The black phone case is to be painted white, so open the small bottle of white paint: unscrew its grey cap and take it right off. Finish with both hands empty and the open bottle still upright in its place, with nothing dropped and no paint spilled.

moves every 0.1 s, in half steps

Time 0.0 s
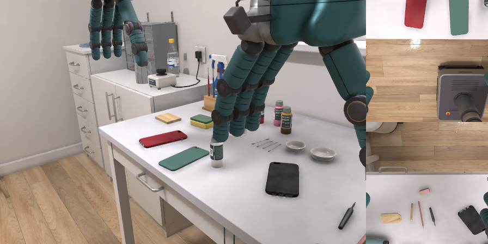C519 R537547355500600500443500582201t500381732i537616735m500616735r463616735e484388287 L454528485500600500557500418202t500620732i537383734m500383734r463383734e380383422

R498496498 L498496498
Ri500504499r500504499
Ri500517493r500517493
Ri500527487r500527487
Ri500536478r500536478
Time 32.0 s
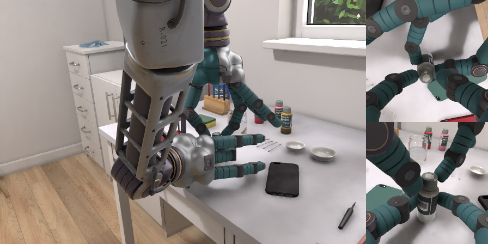C519 R517596457550527582586489451026t500473731i537625733m500527733r463625732e492480325 L518583460500600500402500482030t500531732i537336707m500473735r463342712e424445422

L498496498t500495500m500501499
Lt500495500m500500499
Lt500495500
Lt500497498i500501500m500510497r500495495
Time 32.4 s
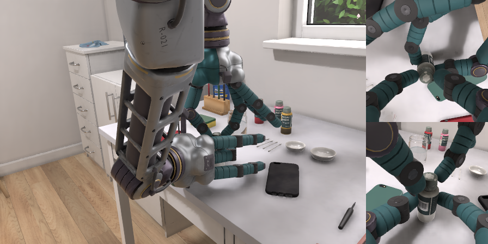C519 R517596457550527582586489451026t500473731i537625733m500527733r463625732e492480325 L518583460500600500402500482025t500526732i537336707m500473735r463342712e424445422

L498496498t500489495i500504504m500524491r500499499
Lt500481491i500508507m500536484r500504503
L498496498500488500500t500478490i500510508m500537483r500508506e504520501
L498496498500468500500t500478491i500512509m500536484r500508506
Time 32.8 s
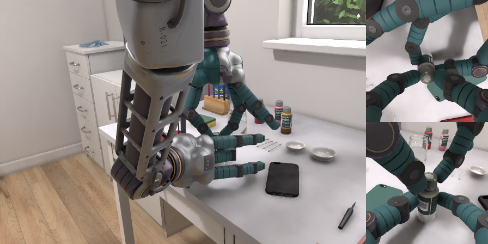C519 R517596457550527582586489451026t500473731i537625733m500527733r463625732e492480325 L518583460500600500402500479020t500525731i537345715m500477734r463351719e424445422

L498496498500442500500i500510508r500505503
L498494498500418500500i500508506r500502501
L498494498500402500500i500506504
L498494498500398500500
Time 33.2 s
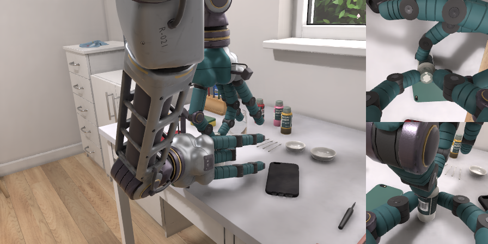C519 R517596457550527582586489451026t500473731i537625733m500527733r463625732e492480325 L518583460500600500429500430020t500525731i537357724m500477734r463363727e426444420

L498496498500398500500
L498496498500398498500i500503501r500495497
L498496498500398498500
L496494497500400500500i500505503e510508489
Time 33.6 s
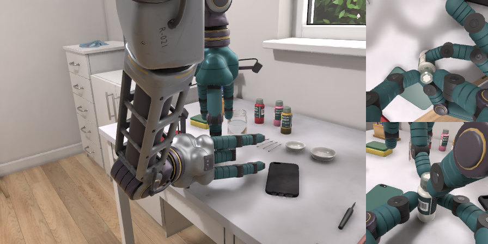C519 R517596457550527582586489451026t500473731i537625733m500527733r463625732e492480325 L518582460500600500498500400020t500525731i537361726m500476734r463360726e429442416

L498496500500412500500i500508504
L498496500500430500500
L498494498502448498500
L496492497502460500500i500505502
